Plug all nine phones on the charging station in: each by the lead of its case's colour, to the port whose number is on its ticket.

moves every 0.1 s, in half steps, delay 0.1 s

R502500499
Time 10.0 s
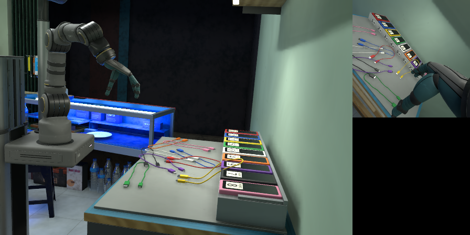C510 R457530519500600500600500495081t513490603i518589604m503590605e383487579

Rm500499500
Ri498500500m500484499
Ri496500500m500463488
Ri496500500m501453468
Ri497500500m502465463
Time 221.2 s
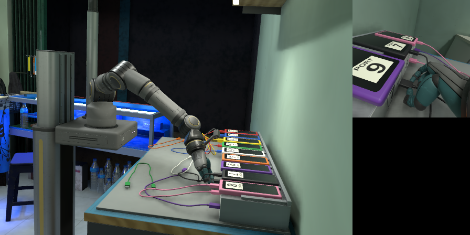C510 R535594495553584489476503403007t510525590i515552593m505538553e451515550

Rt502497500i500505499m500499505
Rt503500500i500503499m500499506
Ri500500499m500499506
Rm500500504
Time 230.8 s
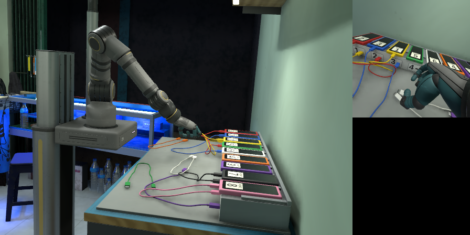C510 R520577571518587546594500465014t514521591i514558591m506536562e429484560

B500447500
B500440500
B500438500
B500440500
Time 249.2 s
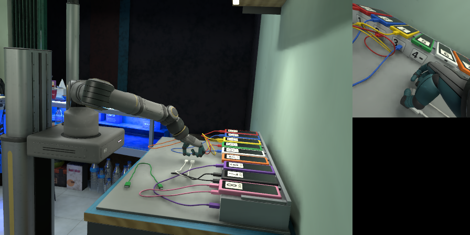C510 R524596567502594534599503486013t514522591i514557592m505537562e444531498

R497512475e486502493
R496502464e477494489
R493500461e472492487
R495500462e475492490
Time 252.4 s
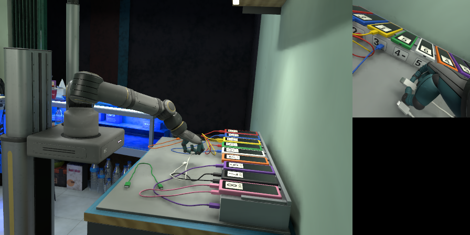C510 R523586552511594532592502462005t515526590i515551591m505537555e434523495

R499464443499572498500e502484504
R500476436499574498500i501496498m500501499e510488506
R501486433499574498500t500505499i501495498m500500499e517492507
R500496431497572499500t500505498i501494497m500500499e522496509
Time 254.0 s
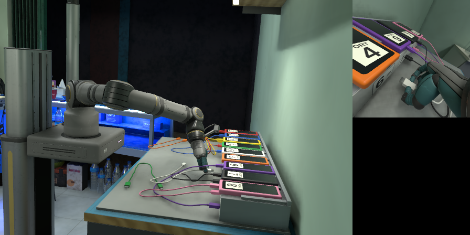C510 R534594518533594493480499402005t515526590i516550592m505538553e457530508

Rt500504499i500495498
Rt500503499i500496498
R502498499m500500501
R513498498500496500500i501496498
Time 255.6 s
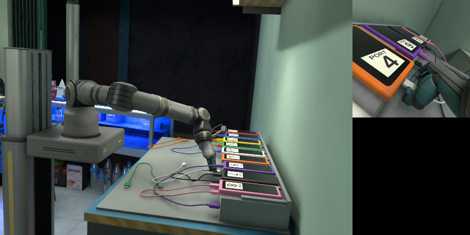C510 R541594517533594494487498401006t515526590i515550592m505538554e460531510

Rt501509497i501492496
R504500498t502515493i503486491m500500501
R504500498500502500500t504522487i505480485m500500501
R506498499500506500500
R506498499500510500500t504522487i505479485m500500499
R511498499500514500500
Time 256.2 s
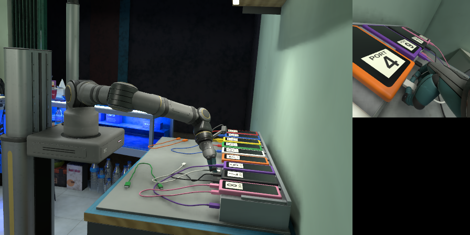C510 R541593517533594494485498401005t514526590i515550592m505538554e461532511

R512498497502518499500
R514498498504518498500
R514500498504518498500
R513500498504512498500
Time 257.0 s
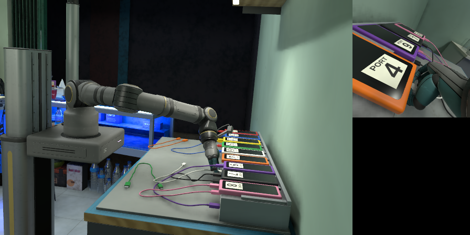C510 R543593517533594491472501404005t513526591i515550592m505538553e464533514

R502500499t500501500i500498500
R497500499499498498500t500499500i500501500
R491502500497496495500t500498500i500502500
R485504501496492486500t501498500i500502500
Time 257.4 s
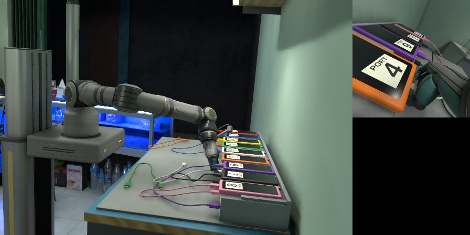C510 R543593517534594491473501404007t512525591i515552593m505538553e463533513

R477504502495488480500t500497500i500503500
R471504505495484476500t500496500i500504500
R471504505495484476500t500499500i499504499m500499503
R479504503497488484500t501500500i499502499m500499506
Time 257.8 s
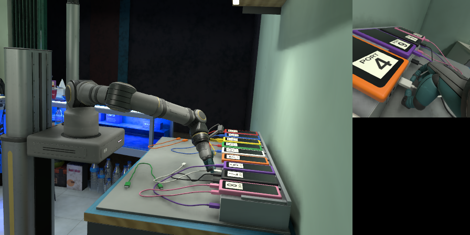C510 R539594518547588491481501402012t512521591i515556592m505537554e457531507

R490502502m500499506
Rt501501500m500500505
Rt501501500m500500504
hold
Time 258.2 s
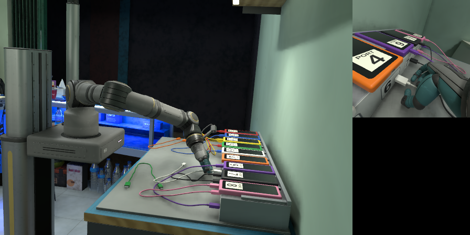C510 R538594518550586492484501401011t514523591i514556592m505536561e455531506

hold
Rt501502500i501498500
R500498500499500503500t501504500i501495500
hold
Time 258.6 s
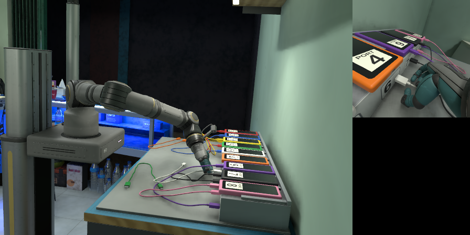C510 R538594518550586492484500401008t514524591i515555592m505536562e455531506

R502498499t500503500i500495500
Ri500495500
Rt500502500i501495500
R502500499t500502500i501495500
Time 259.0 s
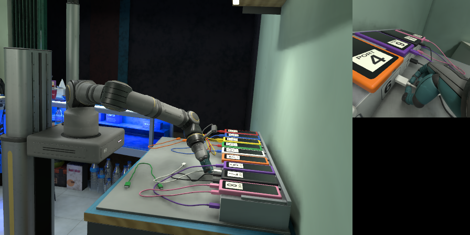C510 R538594518549587492484500401002t515528591i515549592m505536562e455530506

R504500498t500503500i501495500
R506500499t500504499i500495499
R508498498502502499500t500502499
R511500499504506498500t501504497i501495497
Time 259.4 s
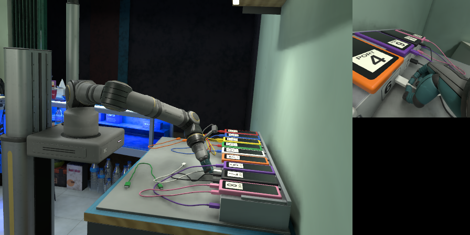C510 R538594518549587492483500401000t514530591i516545592m505536562e456531506

R513500500506510499500t501509495i502491495m500500498
R516502501508512498500t502512494i503489493m500500497e511514508
R518502500508512498500e511516508
R520502499507512497500m500500497
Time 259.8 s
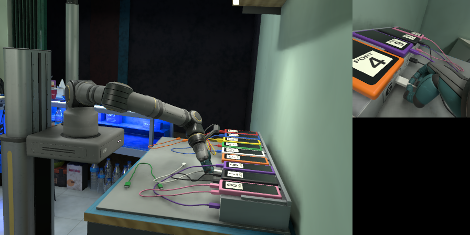C510 R539595518549587492476505403000t514532590i516545591m505536559e457532507

R521500499505512497500i502489494
R522500500504508498500m500500497
hold
R521500499502500499500
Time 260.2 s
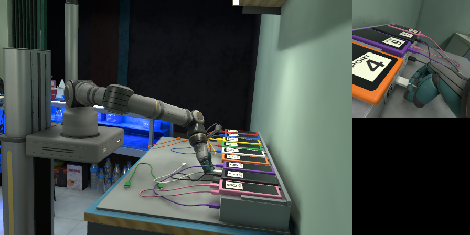C510 R539595518549587491471507405000t514532589i516545591m505536556e458534508

Rt502509495m500500498
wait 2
R512498501m500501499
R503498501t502504497i501494497m500500501
R501498502t501496501i499505500m500500505
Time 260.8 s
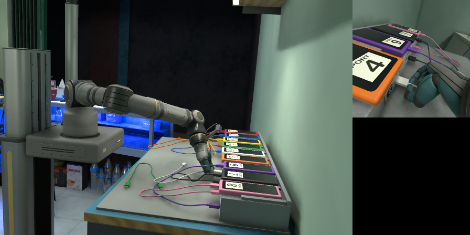C510 R539595518549587492471508405000t514532589i516545591m505537554e457533507

R499496503t500490502i498512501m500499507
R485486505t500488503i498513501m500500504
R469474504500502500500t501488502m500500502
R450450502498510501500t501495500i500503500m500501502
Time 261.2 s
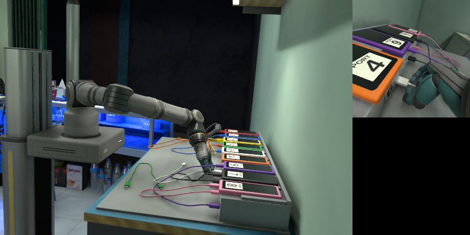C510 R537593518549587492471508404011t514523591i514557592m505536560e456532506

R440430500498520501500t500500499
R430422491498538501500e479450492
R418428481497554504500m500500501e482426504
R404448470497566504500e483420510
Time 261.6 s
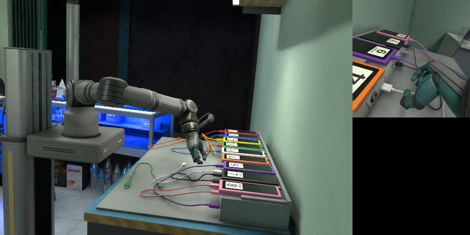C510 R526582517548586484458507410014t514521591i514558592m505537562e451523504

R391470466495572504500e477416513
R382488461497574504500e471422514
R380496462497574504500e468422517
R379498460498574505500e466424521
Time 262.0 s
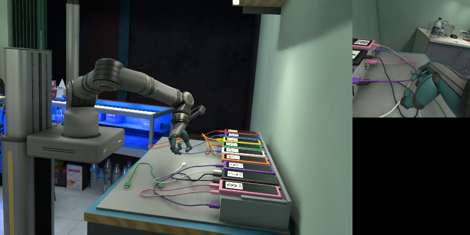C510 R507577511536587465424505435014t514521591i514558592m505537562e446509507

R379500460498574505500e465428525
R381508459498574505500e468438526
R384520462498572505500e468462511
R400540466500566504500
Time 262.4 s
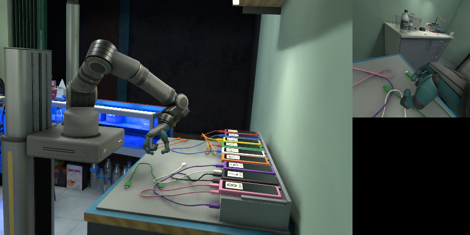C510 R485578504515587452404502473014t514521591i514558592m505537562e440498510

R416556471500554504500
R437564479499534503500
R456558486501518502500
R477538493
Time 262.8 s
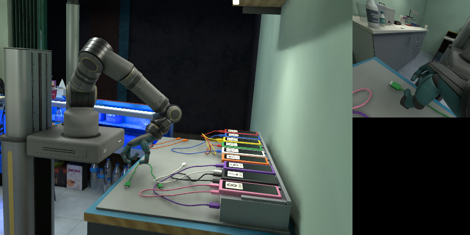C510 R470587499499586450400500502014t514521591i514558592m505537562e438501507

hold
hold
R500500500
hold
R500502496
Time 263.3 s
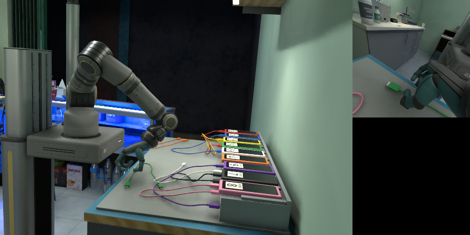C510 R468591498498587450400500504014t514521591i514558592m505537562e438502506

R501516475498496501500
R504532456498494501500
R503546454500494500500
R502546468499496498500e506532484
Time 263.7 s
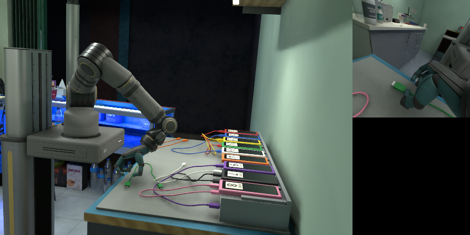C510 R469595492499587450400499502014t514521591i514558592m505537562e439505504

R499532485e503524488
hold
hold
hold
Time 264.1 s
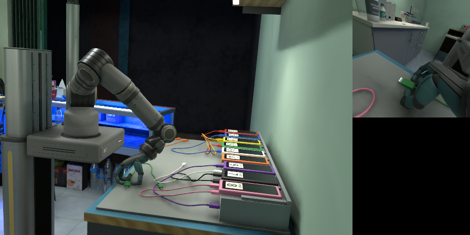C510 R469599491500586449400500501014t514521590i515558591m505537562e439508503

R500502500
Ri499500500
hold
Rt500501500i500499500
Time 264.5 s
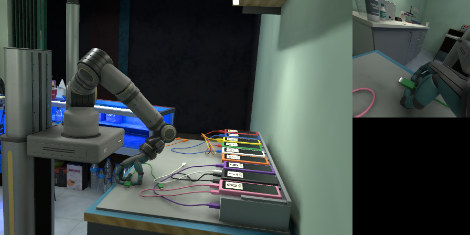C510 R469599491500586449400500501014t514521590i514558591m505537562e439508503

Rt500505500i500495500
hold
R500500500
Ri501496500
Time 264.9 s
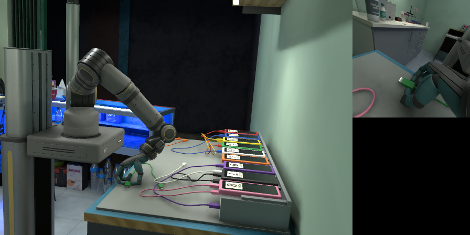C510 R469599491500586449400500501009t515524590i515554591m505537562e439508503

Ri501495500
Rt500502500
Rt500499500i500500499
Rt500503498i500498498m500500499
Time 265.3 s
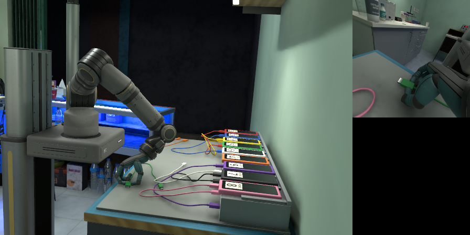C510 R469599491500586449400500501007t515525591i515551592m505537562e439508503

Rt500506497i501495497m500500497
Rt500505498
R503484501t500502499i500497499m500500497
R504464503t500502500m500500497
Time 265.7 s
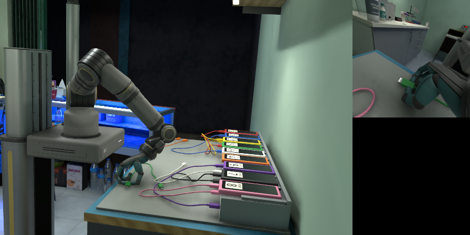C510 R469599491500586450400500501005t515526590i515551591m505537559e439507503

R514436511500492500500
R527416525500480500500m500500497
R550416545501462502500t500503499e498452534
R569432562499450503500
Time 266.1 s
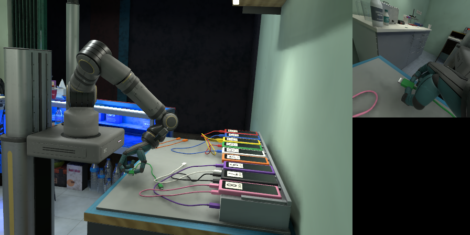C510 R473586494505586450400500490006t515525590i515551591m505537556e437499508

R584458575499440503500i501496499m500500499
R592480582498438501500
R596494585500436500500
R597500587500438500500e556514529
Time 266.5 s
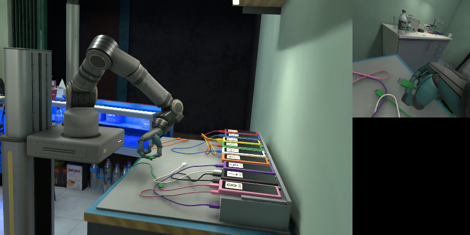C510 R489581509522586454411499455005t515526590i516550592m505537555e445497514

R597500587500438500500e553516528
R597500587500436500500e550516530
R596500585502436499500t501505499i501495498m500501499
R596502585502436499500t501505498m500501498
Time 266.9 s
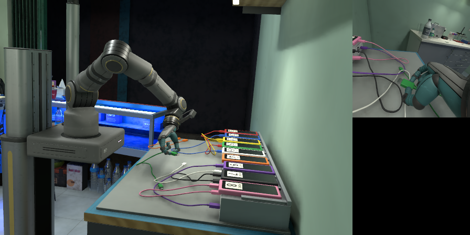C510 R507581524537586466435499424005t515526590i516550592m505537555e454500519

R592512582500436500500t501506498i501494497
R591528579499436498500t501507497i501493496
R586548561499444498500
R585564539501454497500e541552516
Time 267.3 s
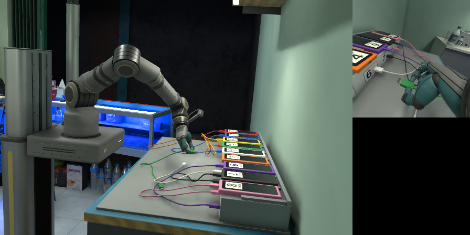C510 R523585539547586482467498405006t515526590i516550592m505538553e462504526

R578560516502470499500e536554510
R568544499502484499500
R545522492
R523508493
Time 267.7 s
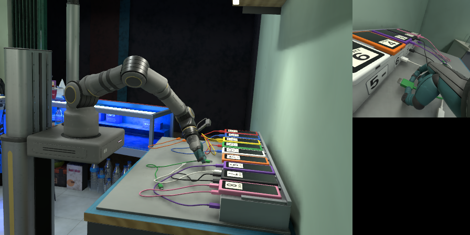C510 R536593541549586489481499402006t515526590i516550592m505538553e467512528

Rt501506498i500494497
R501500497t501503499i500496498
Ri500497498
Rm500500501
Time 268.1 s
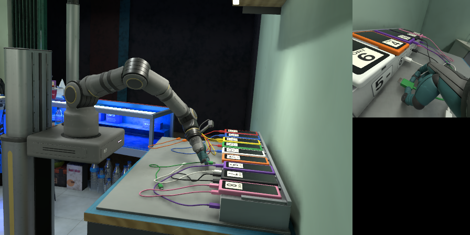C510 R537594541550586489481499402006t515525590i515550592m505538553e468513528

Rt500503499
R504498498500498500500
R515498495497494499500
R527498492497492499500
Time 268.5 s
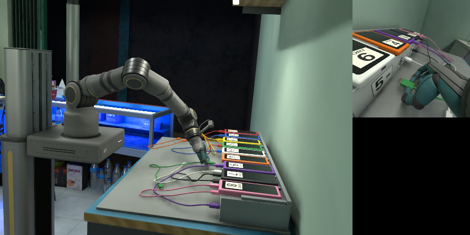C510 R538594541550586490482499402006t515526590i515550591m505538554e468513528

R531498492497492499500
R528498493499494498500
R520500495
R514500496
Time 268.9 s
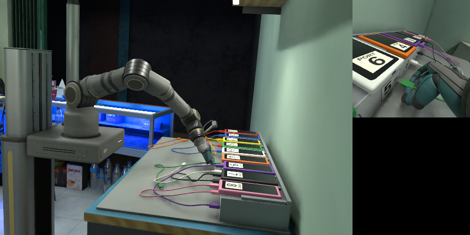C510 R543594540551586491486498401006t515526590i515550591m505538554e469514529

R510500498
R508500498
hold
Rm500499501
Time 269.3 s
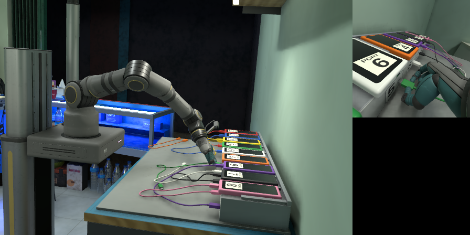C510 R544594540551586491486498401006t515526590i515550591m505538554e469514529

Rt501504498i501495498
Rt501505498m500500499
Rt501506498i501494497
R502498499i501493497
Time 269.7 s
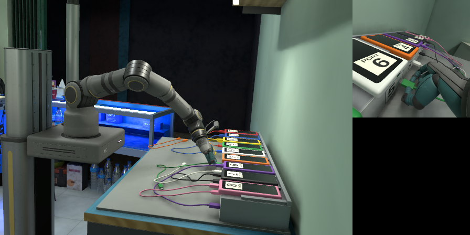C510 R544594540551586491486498401006t515526590i515550591m505538554e469514529

Rt501510496i502490495
Rt502517491i503484490m500500501
R504500498500502500500t503522488i504480486
R506500499500506500500m500500499
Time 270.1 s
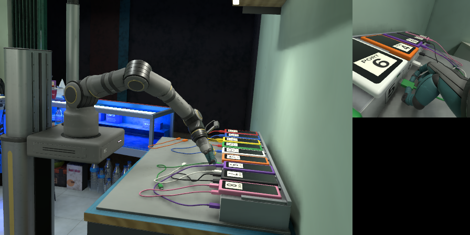C510 R544594539551586491486498401005t515526590i516550591m505538554e469514529

R508498498502512499500t504522487
R511498499504514500500i504479485
R513498498506516499500
R514500498508516498500
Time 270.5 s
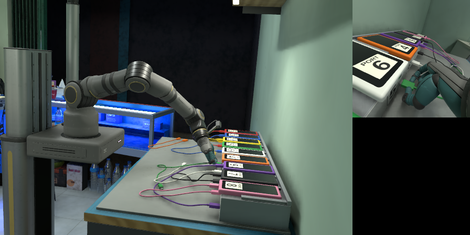C510 R545593540550586488478500402005t514526590i515550592m505538553e470516531

R514500498508516498500
R512500497
hold
hold
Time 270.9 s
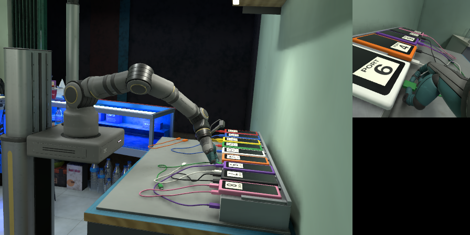C510 R546594540550586488472503404005t513526590i515550592m506538553e471517532

R504500498t505520488i504481486
R501500497t502510496i501490495
R499500498500498500500t500499500i500500501
R493502499498496501500i500501500
R487502500498490501500t500498500i500502500
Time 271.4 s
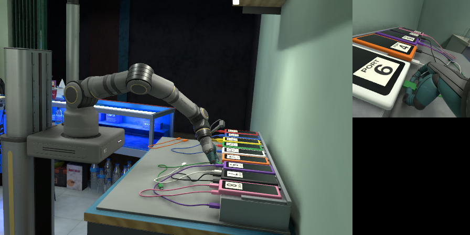C510 R546594540550586488472503404006t513526590i515551593m506538553e471517531

R481502502497486504500t500497500i500502499
R477502502497484504500t500496500i500504500
R477502502497484504500i500503500
R483502501497488504500t501500500i500503500m500499504
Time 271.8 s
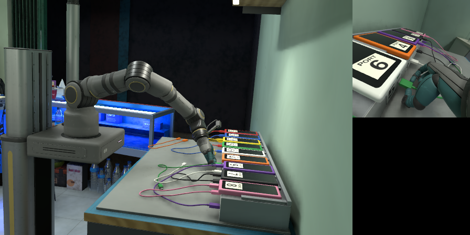C510 R543594540550586491480501402011t513522591i515554592m506538553e469514529

Rm500500505
Rm500500506
Rm500500505
Rm500500504
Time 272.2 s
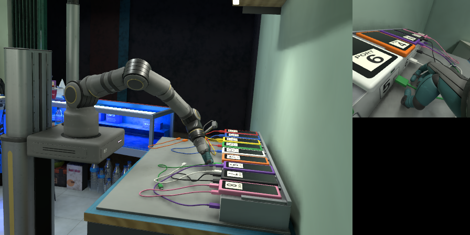C510 R541594540549587492484500401012t514522591i515556592m506537558e468513529

Rt501503500i500496500m500500503
R500500500t501505500i500494500e499506494
R498502501502500499500
Ri500494500
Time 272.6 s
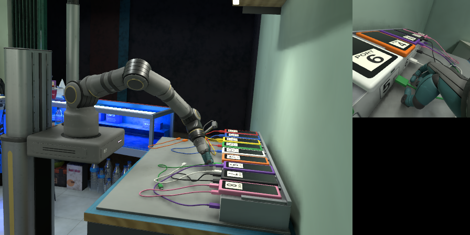C510 R541594540549587492484500401006t514526591i515552592m506537562e468514528

Ri501494500
Rt500501500i501494500
R502498499t500502500i501494499
Rt500504500
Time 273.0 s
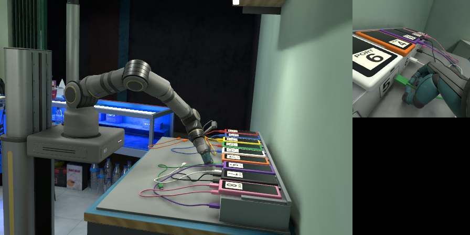C510 R541595541549587492484500401001t515528591i516545592m506537562e468514528

R504498498t500502500i500499499
R506500499500502500500t501504498i501496497
R510500498t501507496i502492495m500500497
R513498498504506498500t501511494i502488493
